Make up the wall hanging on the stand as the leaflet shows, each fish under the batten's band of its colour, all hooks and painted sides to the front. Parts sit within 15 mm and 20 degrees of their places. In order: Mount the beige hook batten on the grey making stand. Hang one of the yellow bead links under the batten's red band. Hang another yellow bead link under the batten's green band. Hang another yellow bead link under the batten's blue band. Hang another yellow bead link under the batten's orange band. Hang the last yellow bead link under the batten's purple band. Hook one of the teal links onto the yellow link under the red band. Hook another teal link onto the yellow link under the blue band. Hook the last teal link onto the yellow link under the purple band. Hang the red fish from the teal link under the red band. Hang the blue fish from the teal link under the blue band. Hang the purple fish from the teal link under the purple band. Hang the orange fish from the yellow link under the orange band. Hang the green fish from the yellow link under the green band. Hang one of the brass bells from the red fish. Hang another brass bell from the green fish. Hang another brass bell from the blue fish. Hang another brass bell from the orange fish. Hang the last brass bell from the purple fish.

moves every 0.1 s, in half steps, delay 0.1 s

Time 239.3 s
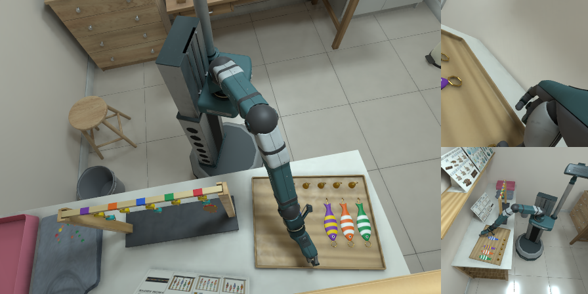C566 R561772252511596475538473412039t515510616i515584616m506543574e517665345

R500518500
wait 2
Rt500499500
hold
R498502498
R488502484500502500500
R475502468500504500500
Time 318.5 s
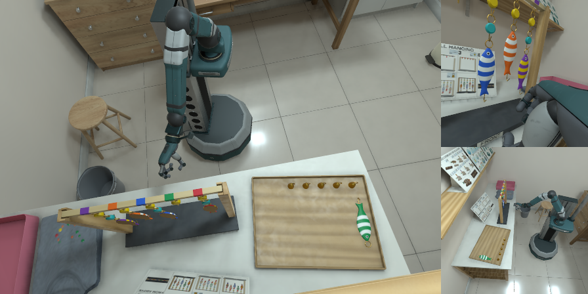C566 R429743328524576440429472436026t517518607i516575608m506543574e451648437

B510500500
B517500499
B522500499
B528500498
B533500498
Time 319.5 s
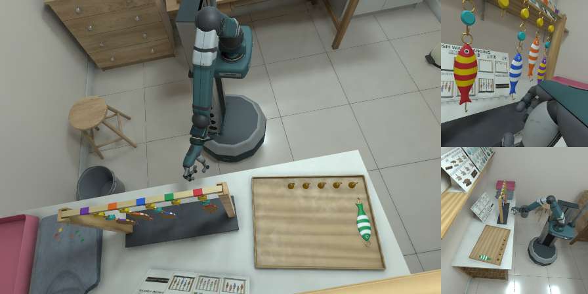C566 R458743324523576440428472436026t517518607i516575608m506543574e478648433

B560500496
B563500496
B566500496
B570499495
B571499495
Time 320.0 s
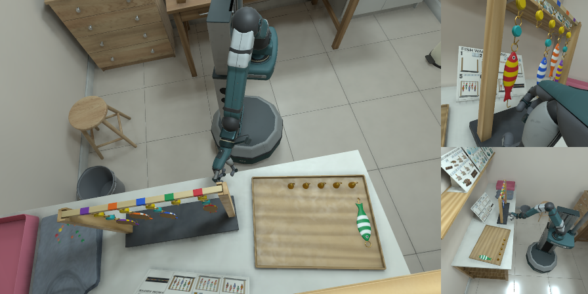C566 R485743320523576440428472437026t517518607i516575608m506543574e509648429

B573500497
B575500498
B576500495
B576499495
B576500495
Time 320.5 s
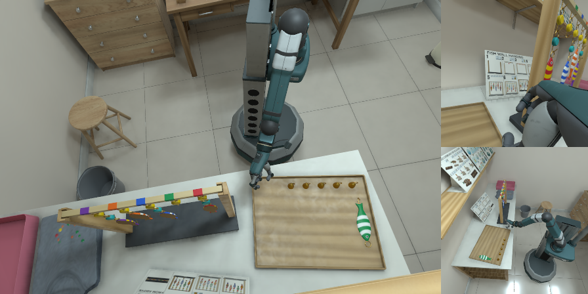C566 R525743314521576439427471438026t517518607i516575608m506543574e546648423

B576500496
B575500496
B573499495
B571499495
B570500497
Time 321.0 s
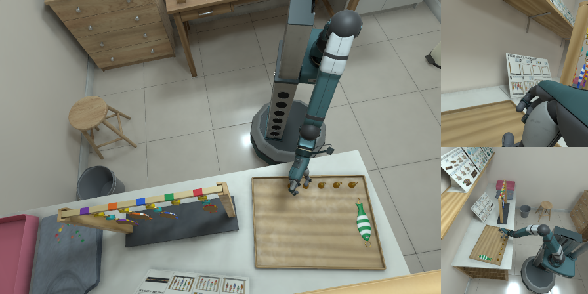C566 R560743308520576439425471440026t517518607i516575608m506543574e585648416

B568500498
B565500496
B561500496
B557500497
B553500496
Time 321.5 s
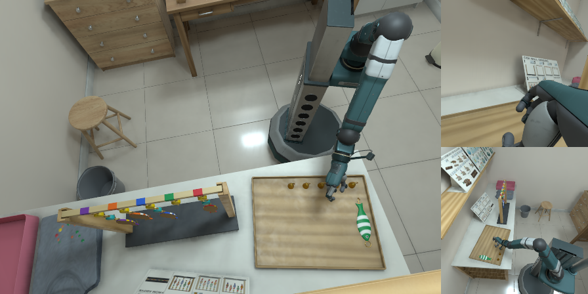C566 R593743301520576439425471441026t517518607i516575608m506543574e619648409

B549500496
B545500497
B540500497
B535500498
B529500498
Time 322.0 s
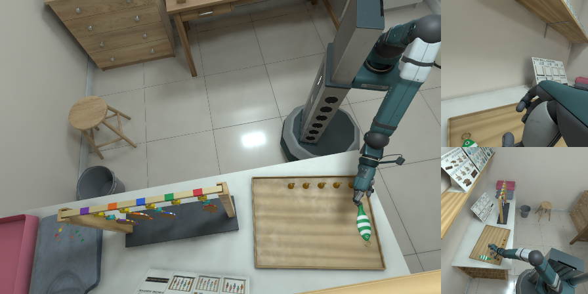C566 R615743297519576438424471442026t517518607i516575608m506543574e643648404

B524500499
B519500499
B513500499
B507500500
hold
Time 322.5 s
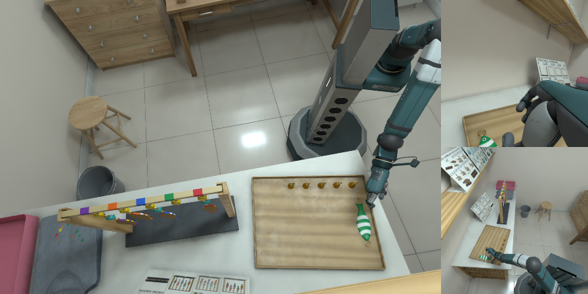C566 R624743295518576438424471442026t517518607i516575608m506543574e655648402

hold
hold
R496510478508498500500t500501500i500499500
R495520454516496498500t500504499i501496499m500500499
R491534430524494498500t500502499i501498499m499500500
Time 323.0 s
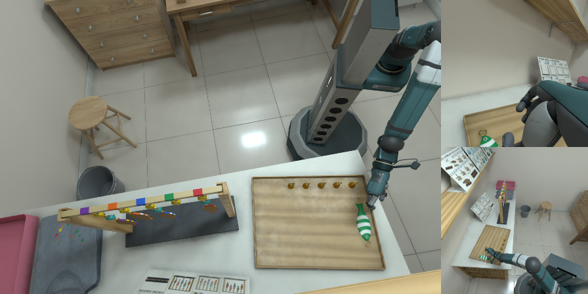C566 R624744292519579441424474440025t517519607i516575608m506543574e655649401

R489538414528492498500t500506499i501494498m500500498
R490542406530492499500t499500500i500498500m500500501
R490546404532492497500t500504499i500494499m500500498
R491548418528492496500t500498500i499503501m500500501
R493548438520494498500t500498501m500500501
